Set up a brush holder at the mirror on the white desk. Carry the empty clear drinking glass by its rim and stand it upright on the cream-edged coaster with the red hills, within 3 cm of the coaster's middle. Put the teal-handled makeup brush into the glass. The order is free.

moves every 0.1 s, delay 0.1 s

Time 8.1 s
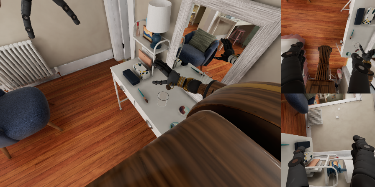C551 R520632395415506552498400508126t500425645i523574647m500574647r477574647e616597299 L424551365500600500584500554126t500576645i523426647m500426647r477426647e435516284

hold
hold
R500499499
hold
hold
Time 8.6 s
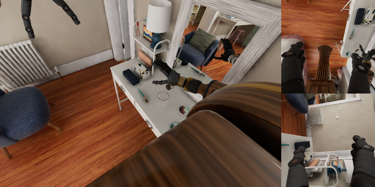C551 R520632395415506552498400508126t500425645i523574647m500574647r477574647e616597299 L424551365500600500584500554126t500576645i523426647m500426647r477426647e435516284

R501503501497503498500t500504500i500496500m500496500r500496500
R501506502494506496500t500512500i500488500m500488500r500488500
R501510503492509495500
R501513504490512494500t500510499i500490499m500490499r500489499
R502514505489513492500t500507499i500489499m500489499r500489499
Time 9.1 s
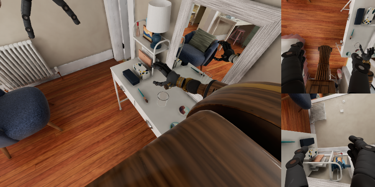C551 R520636396421516559493402518109t500435646i523562647m500562647r477562647e617595300 L424551365500600500584500554126t500576645i523426647m500426647r477426647e435516284

R503515505487513491500t500506500i500489500m500489500r500489500
R504515504486513491500t500506500i500488500m500488500r500488500
R504515504486512491500t500507500i500487500m500487500r500487500
R505514504487511491500t500508500i500488500m500488500r500488500
R506514504486511491500t500509499i500488500m500488500r500488500
